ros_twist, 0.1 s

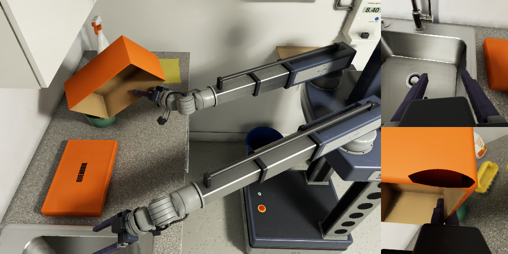R 847 4 204, 82 -51 -23, -50 -47 -73, 2. L 888 554 120, 80 12 -59, 21 -97 8, 60. Camera 620 862 945, 1 -68 -74, -100 -2 1

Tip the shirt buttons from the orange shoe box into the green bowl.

right_twist: {linear: {x: -0.168, y: 0.089, z: -0.091}, angular: {x: 0.73, y: 0.16, z: 0.60}}
right_gripper: {position: 0.000}
left_twist: {linear: {x: 0.000, y: 0.000, z: 0.000}, angular: {x: 0.00, y: 0.00, z: 0.00}}
left_gripper: {position: 0.060}
